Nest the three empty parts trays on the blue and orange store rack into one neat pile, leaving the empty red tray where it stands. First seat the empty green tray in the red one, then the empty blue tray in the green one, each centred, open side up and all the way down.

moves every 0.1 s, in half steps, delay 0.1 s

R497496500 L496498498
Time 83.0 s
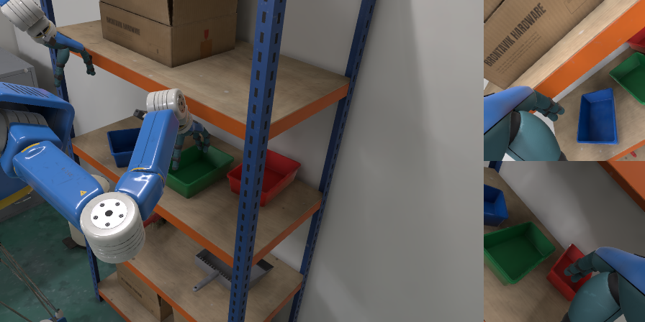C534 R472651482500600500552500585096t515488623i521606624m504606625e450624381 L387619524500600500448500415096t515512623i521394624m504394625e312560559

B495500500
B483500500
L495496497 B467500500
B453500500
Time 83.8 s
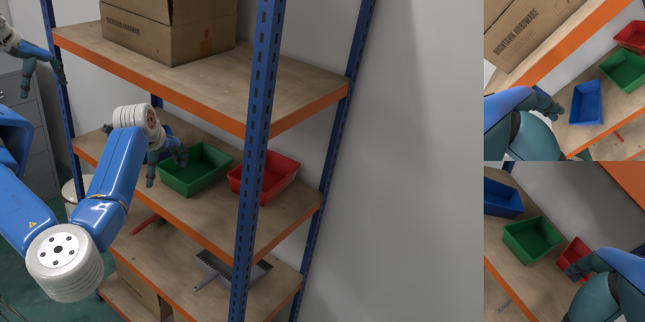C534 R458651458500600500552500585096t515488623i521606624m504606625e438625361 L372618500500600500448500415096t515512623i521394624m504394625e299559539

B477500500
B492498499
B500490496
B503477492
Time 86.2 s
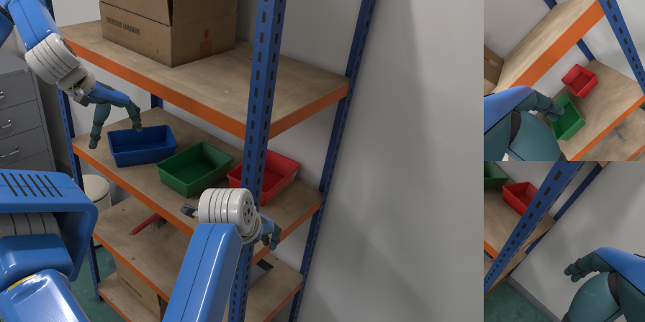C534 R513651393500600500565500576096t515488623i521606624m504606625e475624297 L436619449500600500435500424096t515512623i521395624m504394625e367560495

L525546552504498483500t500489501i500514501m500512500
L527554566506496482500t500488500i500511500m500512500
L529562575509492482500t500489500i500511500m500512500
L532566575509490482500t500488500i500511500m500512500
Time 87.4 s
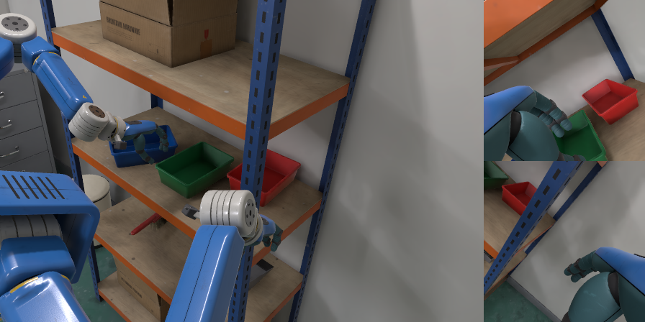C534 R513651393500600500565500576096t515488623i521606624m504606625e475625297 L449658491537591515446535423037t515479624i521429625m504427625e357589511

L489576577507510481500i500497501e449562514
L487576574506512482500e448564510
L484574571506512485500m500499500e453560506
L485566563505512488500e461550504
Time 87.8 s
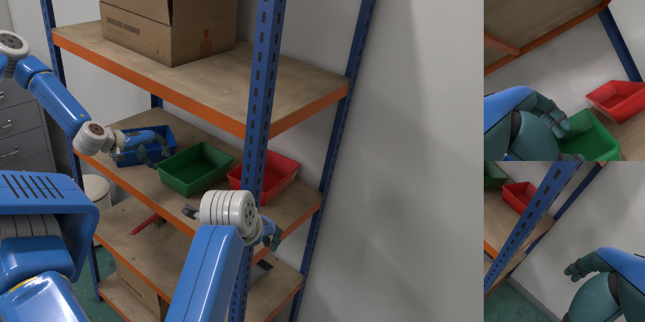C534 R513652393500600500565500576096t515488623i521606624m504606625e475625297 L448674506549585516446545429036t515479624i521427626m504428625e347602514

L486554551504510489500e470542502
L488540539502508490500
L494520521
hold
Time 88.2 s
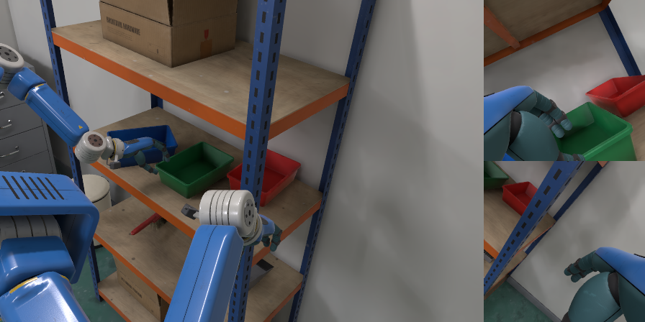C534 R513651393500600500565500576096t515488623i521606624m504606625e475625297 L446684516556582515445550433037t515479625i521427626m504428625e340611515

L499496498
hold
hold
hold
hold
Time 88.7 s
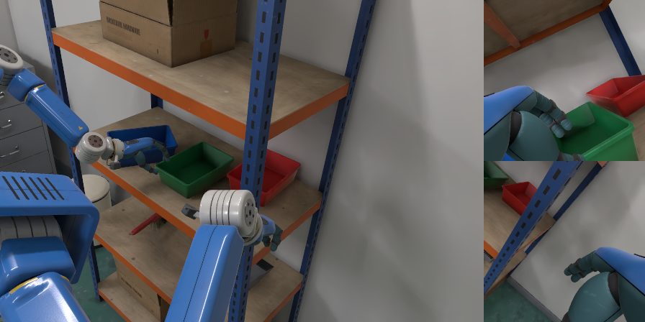C534 R513651393500600500565500576096t515488623i521606624m504606625e475625297 L446684516556581515445550433037t515479625i521427626m504428625e339612515

L494494500
hold
hold
hold
L506520508t500494500i500506500m500505500
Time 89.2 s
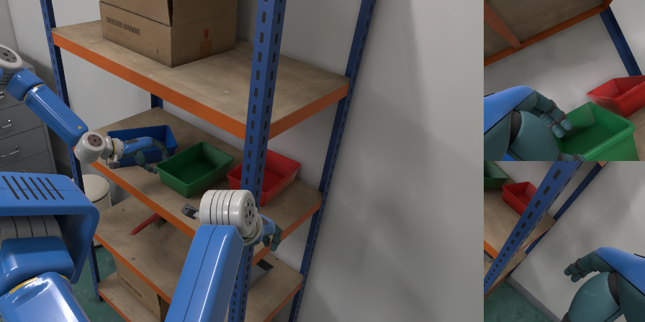C534 R513651393500600500565500576096t515488623i521606624m504606625e475625297 L446684516556581515445550433037t515479625i521427626m504428625e339611515

L514540517
L517554520m500505500e527538498
L515548518t500494499i500505499e529532497
L509538514t500500499i500501500m499500500
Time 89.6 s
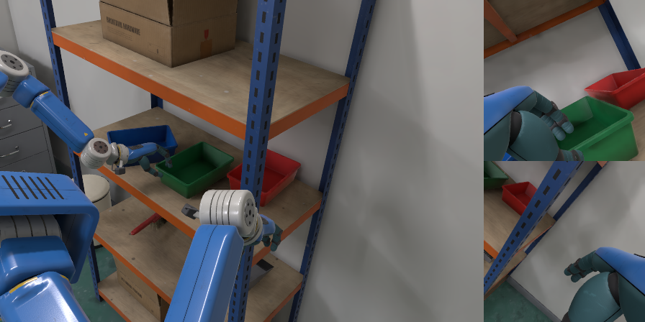C534 R513651393500600500565500576096t515488623i521606624m504606625e475625297 L449692519556581515445550433025t515473624i521433626m504433625e342616514

L504522507t500501500m500501500
L500508503
hold
hold
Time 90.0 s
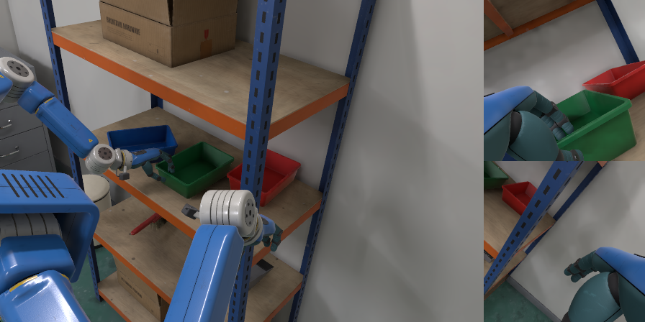C534 R513651393500600500565500576096t515488623i521606624m504606625e475624296 L450696521556581515445550433024t515473624i521434626m504434625e345620514

hold
Lt500495500i500506500m500505500
hold
Lt500495500i500506500m500505500
Lt500496500i500506500m500505500
Lt500496500i500506500m500505500
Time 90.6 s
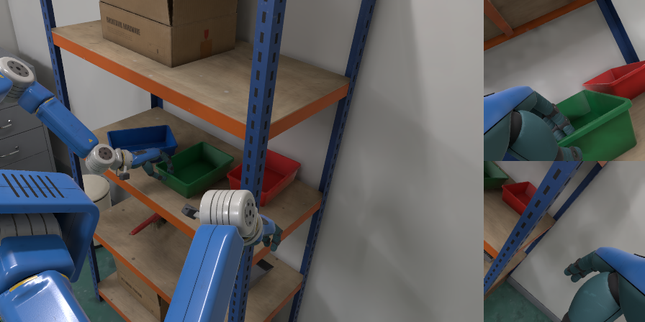C534 R513651393500600500565500576096t515488623i521606624m504606625e475624296 L450696521556581515445550433014t515468624i521440626m504439625e345620514

Lt500496500i500507500m500505500
Lt500496500i500506499m500505500
Lt500496500m500505500
Lt500498499i500504498m500501499
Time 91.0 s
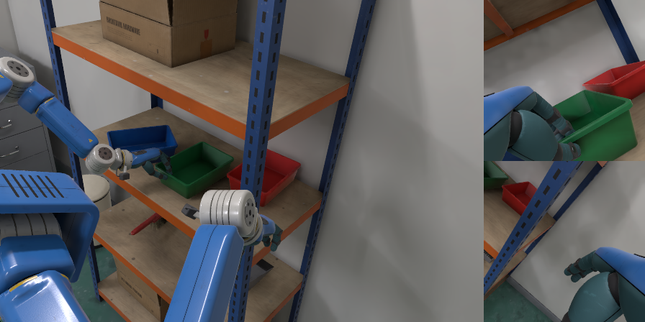C534 R513651393500600500565500576096t515488623i521606624m504606625e475624296 L450696521556581515445550433004t515464624i521447626m504445626e345620514

Lt501491496i499508497m500501498
Lt501484494i499512496m500503498
Lt502483493i499513495m500504498
L497488500t501484494
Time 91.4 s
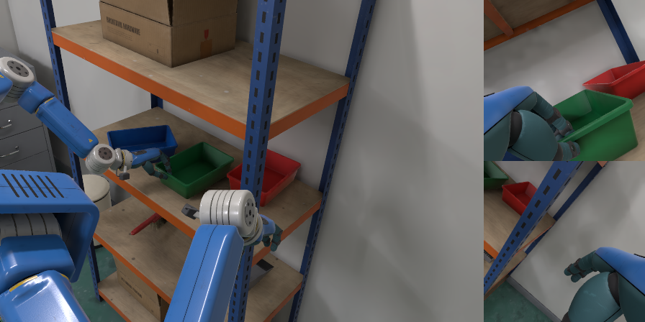C534 R513651393500600500565500576096t515488623i521606624m504606625e475624296 L450696521556581515445550433000t516462624i521448626m504448624e345620514

L499472498t501484494i498513494
L506452498503498497500
L517436496505496496500i497512495m500504498e513468502
L535424492505494496500e530466501
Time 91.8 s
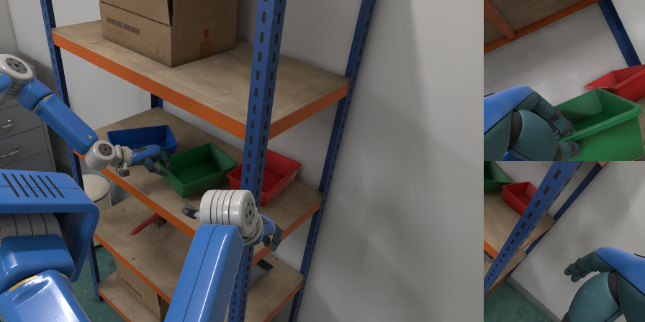C534 R513651393500600500565500576096t515488623i521606624m504606625e475624296 L451692521556581515445551433000t515462624i523449625m504447624e344618514

L558416488505490496500e551464499
L578420484503488497500e571468495
L594430484503488497500e585478489
L602448485502492499500e595486483
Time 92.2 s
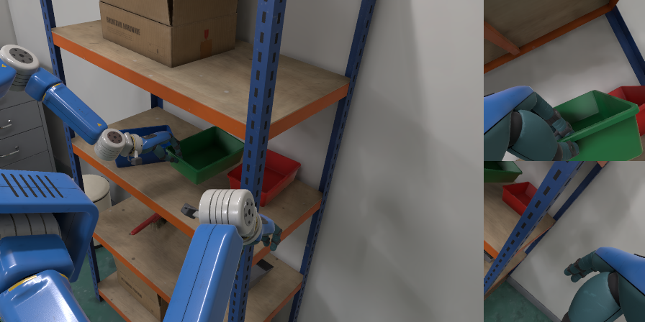C534 R513651393500600500565500576096t515488623i521606624m504606625e475624296 L461677519557579521451553431000t514462623i520448626m504448624e353610514

L608462485502494499500e594496475
L609476487e602504466
L610490488e601516459
L609500489500498497500e596524453
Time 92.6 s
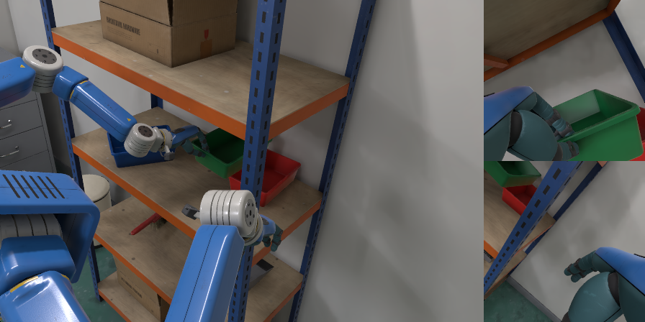C534 R513651393500600500565500576096t515488623i521606624m504606625e475625296 L483670516556579524454554429000t514462623i520449626m504448624e372609509

L600510491e588536449
L584510494t503484494m501505497e574532451
L566508497
L540506498
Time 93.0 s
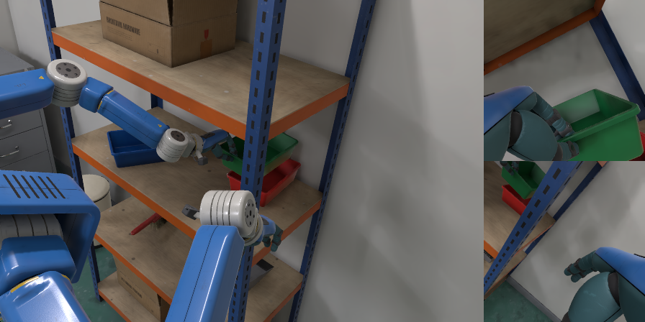C534 R513652393500600500565500576096t515488623i521606624m504606625e475625296 L504671515556579524455554429000t514462623i520449626m504448624e389614500

L516502500
hold
hold
hold
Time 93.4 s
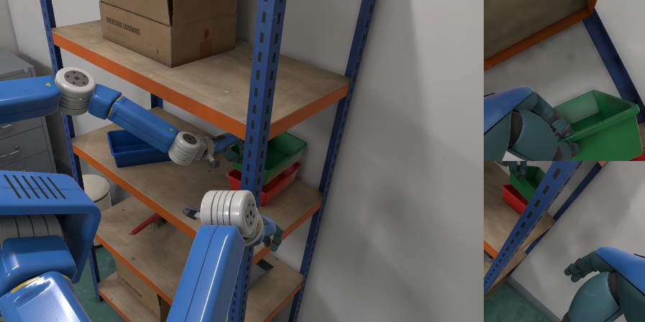C534 R513651393500600500565500576096t515488623i521606624m504606625e475624297 L510672514556579524455554429000t515462623i520449626m504448624e394616496

hold
hold
L497504500496496495500
L497510500491492492500
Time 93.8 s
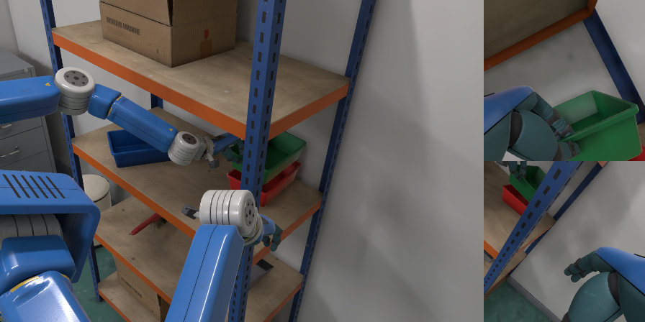C534 R513651393500600500565500576096t515488623i521606624m504606625e475624297 L510672515556579524455554429000t515462623i520449626m504448624e394616496

L497516500
L497518500
L497532500
L497544500e510530484
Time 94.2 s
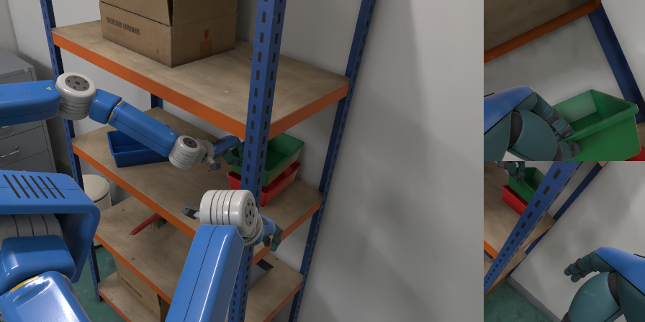C534 R513651393500600500565500576096t515488623i521606624m504606625e475624296 L510676515558578523459552425000t515462623i520449626m504448624e395620495

L497548503e513532481
L497544503e513532481
L498534501
L496526501
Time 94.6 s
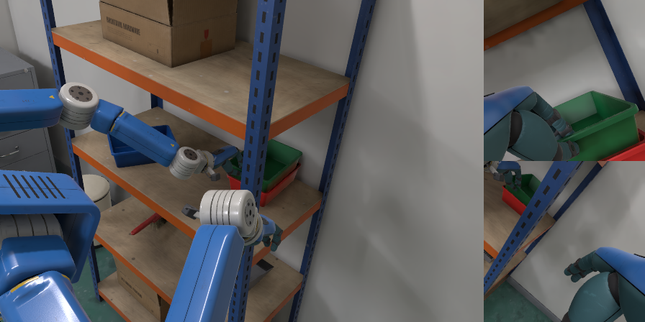C534 R513651393500600500565500576096t515488623i521606624m504606625e475624297 L511685515558578523459552425000t515462623i520449626m504448624e396626492

L497516500
L496510501
hold
hold
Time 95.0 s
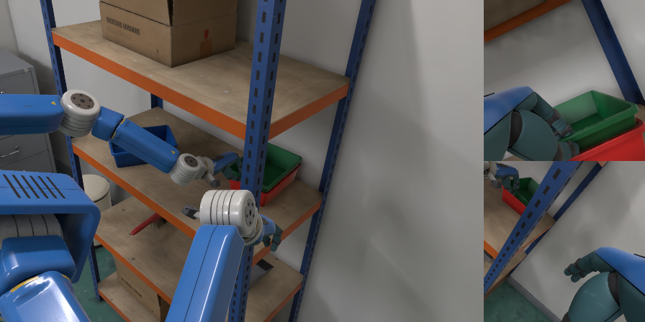C534 R513651393500600500565500576096t515488623i521606624m504606625e475624296 L511690515558578523459552425000t515462623i520448626m504448624e397630490

hold
Lt502488496i500510496m500504498
L497496500t501496499i500503499m500501500
L497494500t500501500i500499500m500499500
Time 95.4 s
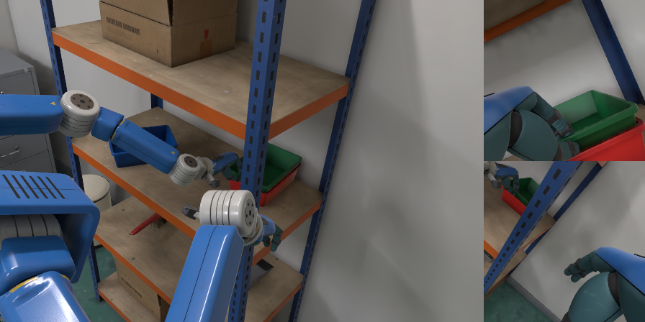C534 R513651393500600500565500576096t515488623i521606624m504606625e475624297 L511690515558578523459552425000t515462623i521448626m504448624e397630490

L497490500t500503500i499497500m500497500
L497488500t500505500i500496500m500495500
L496484498t500518500i500480499m500484500
L486474493i500482500m500484501
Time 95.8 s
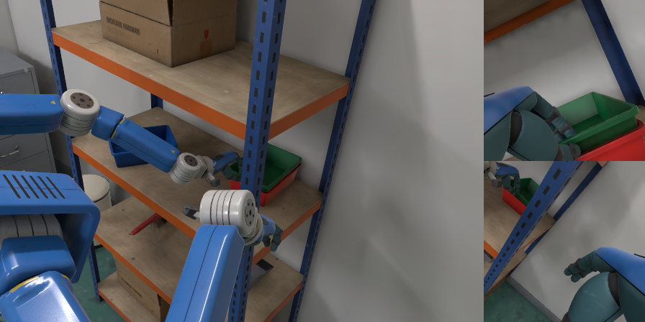C534 R513651393500600500565500576096t515488623i521606624m504606625e475624297 L511689515558578523459552425009t515467624i521444626m504443624e397629491

L475460492499502498500t500510500i500487499m500488501
L452450496500508500500t500502501e459452548
L429446505498514501500i500499500
L408452518500518503500t500499500m500499500
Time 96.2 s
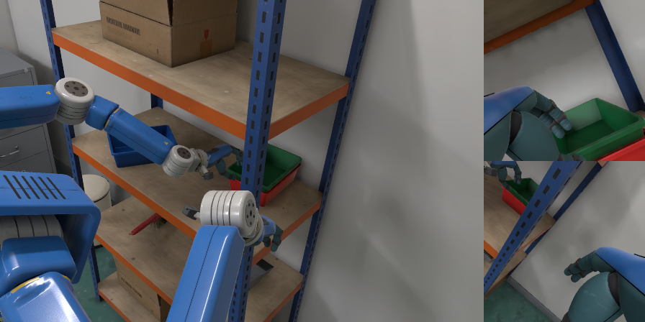C534 R513652392500600500565500576096t515488623i521606624m504606625e475625297 L505682514559578521457553427037t515480624i521427625m504428625e392624496

L394462526500522503500e392452565
L389474536500522503500e386460554
L389482539500522500500e387468543
L390490543500522500500e386478533
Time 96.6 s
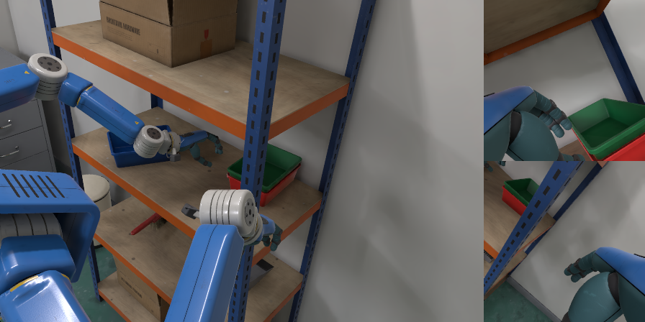C534 R513651393500600500565500576096t515488623i521606624m504606625e475624297 L485675519560579513446552433037t515479624i521427626m504428625e372614509

L391494545501520502500
L392496546501520502500
L392498546501520502500
Re503498503 L394500548503518500500e390510496
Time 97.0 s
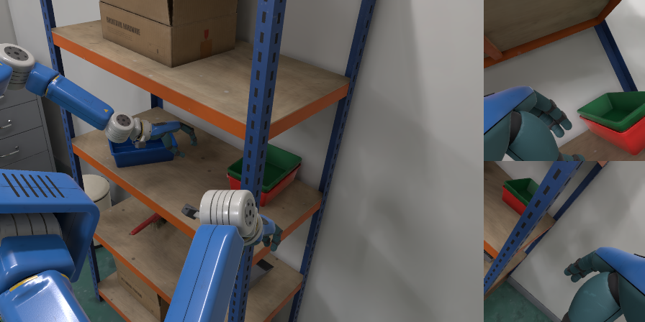C534 R513651393500600500565500576096t515488623i521606624m504606625e475624296 L464674528561579505437552442037t515479624i521427626m504428625e348611515

L394502548502518499500e388520488
L396504544502518499500
L399506541500516500500
L406510537501514502500
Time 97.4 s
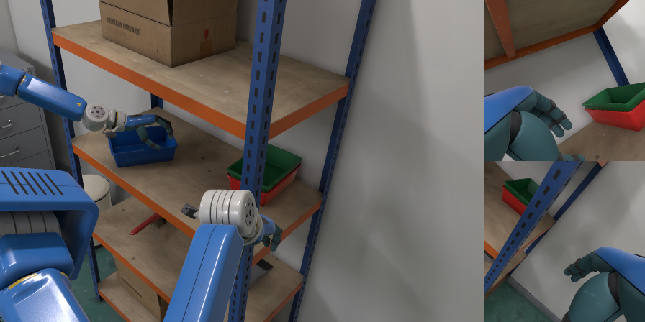C534 R513651393500600500565500576096t515488623i521606624m504606625e475624296 L443675537561579499431553451037t515479624i521427626m504428625e326615513

L418508533501512502500
L419510531501510502500
L411510531500512500500
L399512533500514500500
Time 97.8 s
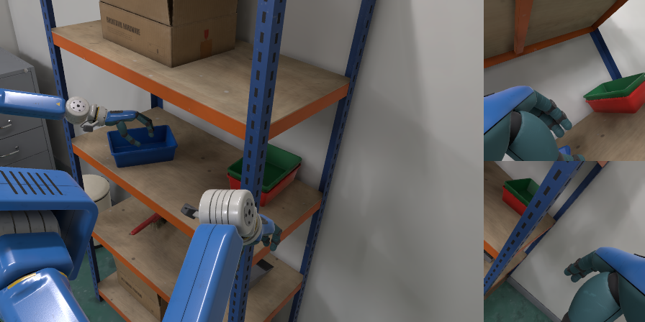C534 R513651393500600500565500576096t515488623i521606624m504606625e475624296 L426678544559580494426552457037t515479624i521427626m504428625e309631504

L394514532500514500500
L392516531500512500500
L398518528498512501500
L408518525498512501500
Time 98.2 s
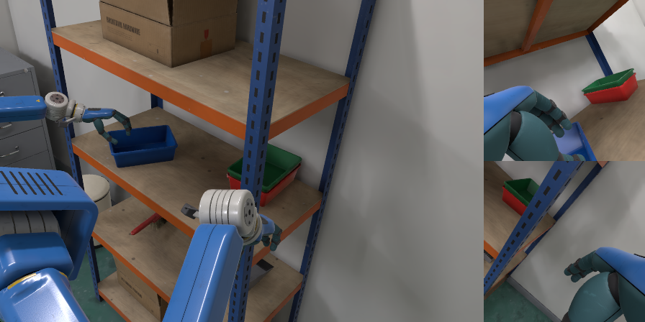C534 R513651393500600500565500576096t515488623i521606624m504606625e475624296 L405681550558581489422551464037t515479624i521427626m504428625e299641495

L425514519498510501500
L443512514498506501500
L470504505
L490500501501502502500
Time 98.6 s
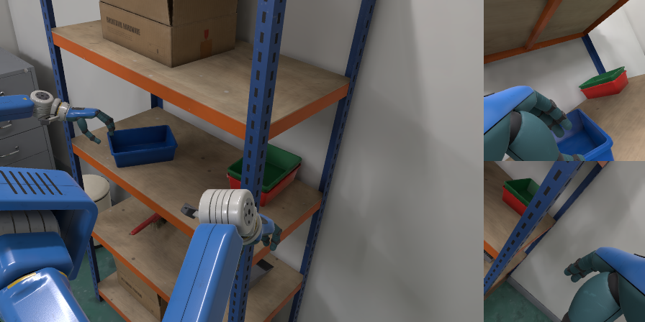C534 R513651393500600500565500576096t515488623i521606624m504606625e475624296 L391685554557581485420551468037t515479624i521427626m504428625e296642492

hold
hold
hold
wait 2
L499498496
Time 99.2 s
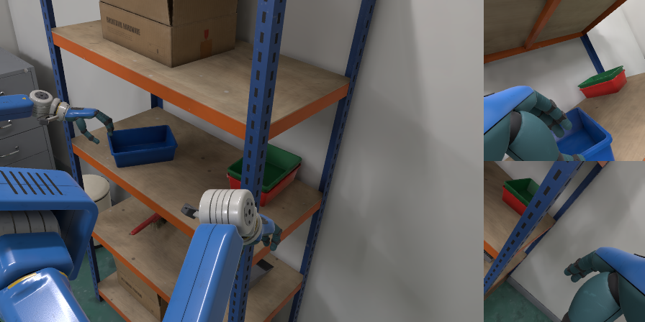C534 R513651393500600500565500576096t515488623i521606624m504606625e475624296 L391685554556581485419550469037t515479624i521427626m504428625e296642492

hold
hold
hold
L510516502t500496500i500506500m500505500
L519534504500498500500
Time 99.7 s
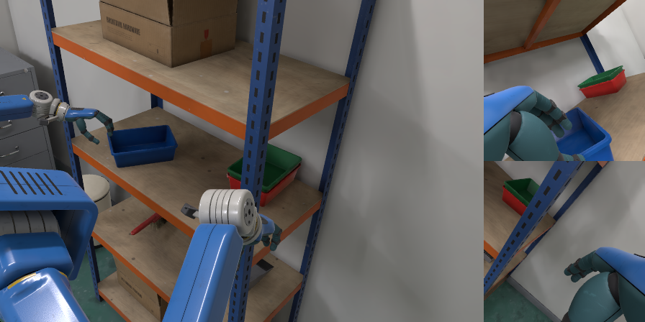C534 R513651393500600500565500576096t515488623i521606624m504606625e475624296 L391685554556581485419550469037t515479624i521427626m504428625e296642492

L525544505t500496500i500505500m500505500
L521542506t500499500i500501500m499500500
L515532503t500496499i500504499m500501499
L508518501t500498500i500501500m500501500
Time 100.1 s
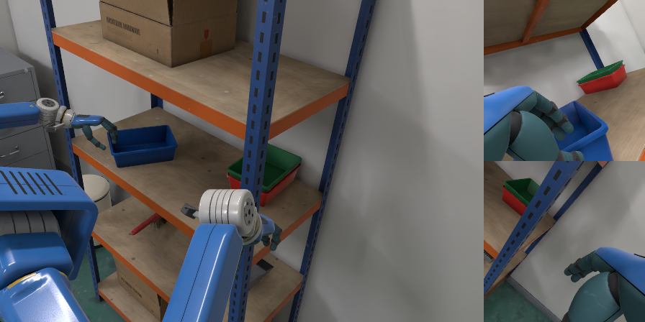C534 R513651393500600500565500576096t515488623i521606624m504606625e475624296 L395693555556581485419550469027t515475624i521433626m504433625e301647493

L503506500t500496499i500504499m500502500
Lt501490498i500507498m500504499
Lt500499500i500501500m500501500
Lt499503501i500496501m500499500
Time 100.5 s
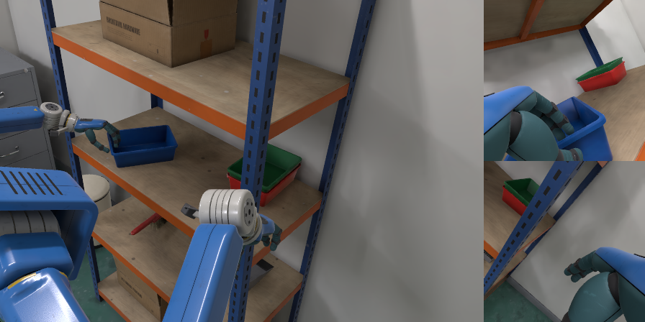C534 R513651393500600500565500576096t515488623i521606624m504606625e475624296 L396696555556581485419550469018t516469623i521438624m504435625e304649493

Lm500498501
Lt500498501i500503501m500504501
hold
Lt500495500i500506500m500505500
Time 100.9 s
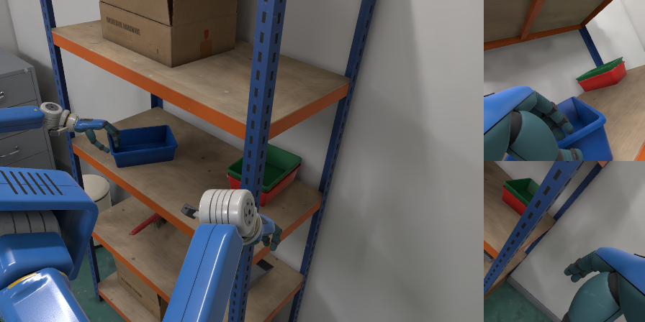C534 R513651393500600500565500576096t515488623i521606624m504606625e475624296 L396696555556581485419550469021t515471624i521435626m504435625e303649493

Lt500495500i500507499m500506499
Lt500496500i500507500m500506500
Lt500496500i500506500m500505500
Lt500496500i500506500m500505500
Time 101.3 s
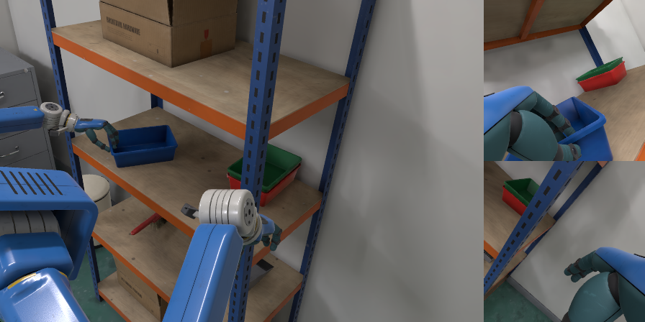C534 R513651393500600500565500576096t515488623i521606624m504606625e475624296 L396696555556581485419550469007t515465624i521444626m504443625e303649493

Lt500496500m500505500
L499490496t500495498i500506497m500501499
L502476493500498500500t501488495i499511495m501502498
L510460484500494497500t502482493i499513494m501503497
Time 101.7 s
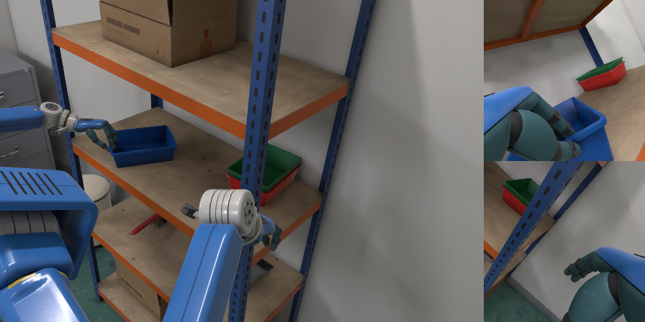C534 R513651393500600500565500576096t515488623i521606624m504606625e475624296 L396696555556581485419550468001t515464625i521447626m504448625e303649493

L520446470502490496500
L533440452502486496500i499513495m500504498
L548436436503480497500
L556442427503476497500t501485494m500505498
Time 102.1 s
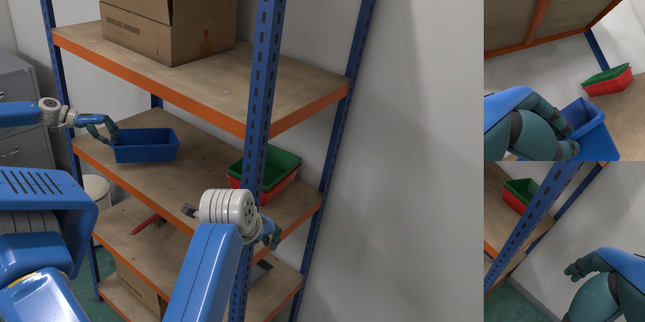C534 R513651393500600500565500576096t515488623i521606624m504606625e475624296 L400687551558581489422551464000t516461624i522447626m505447624e297643492

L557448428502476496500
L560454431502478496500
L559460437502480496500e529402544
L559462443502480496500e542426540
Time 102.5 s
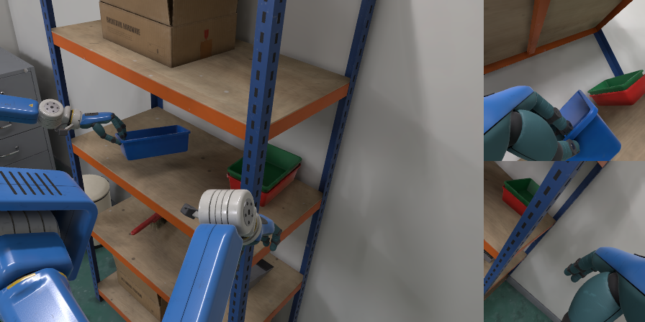C534 R513651393500600500565500576096t515488623i521606624m504606625e475624296 L412677537560580500430553453000t516461623i522447626m504447625e294626496

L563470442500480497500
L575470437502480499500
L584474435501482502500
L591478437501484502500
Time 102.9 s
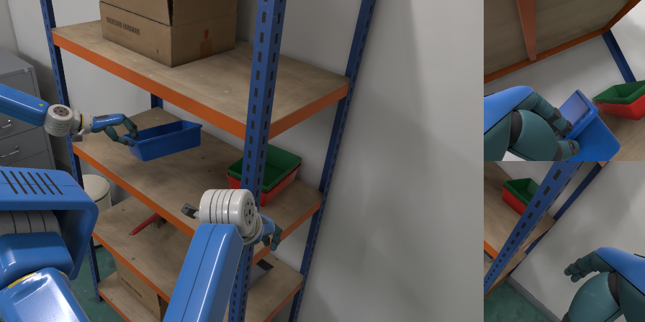C534 R513651393500600500565500576096t515488623i521606624m504606625e475624296 L425671526561579509438554443000t516461623i522447626m504447625e303616504

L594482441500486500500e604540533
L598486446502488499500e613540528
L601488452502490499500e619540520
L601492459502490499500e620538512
